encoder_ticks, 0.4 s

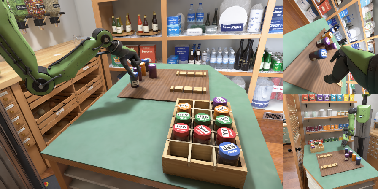R joints 8 -5 112 -75 -48, 540 -148 1008, 29 -37 -88, 80 60 1, 34, tips 15 13 124, 15 81 126, 7 44 74, -10 40 66. Torso joints 858. Base. Camera 204 -860 1293, 40 79 -46, 87 -48 -8
2143,1996,3318,1199,1504,34,15,13,124,15,81,126,7,44,74,-10,40,66,858,0,0,2048

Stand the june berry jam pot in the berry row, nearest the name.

2143,1996,3318,1198,1505,35,15,13,124,15,81,126,7,44,74,-10,40,66,858,0,0,2106
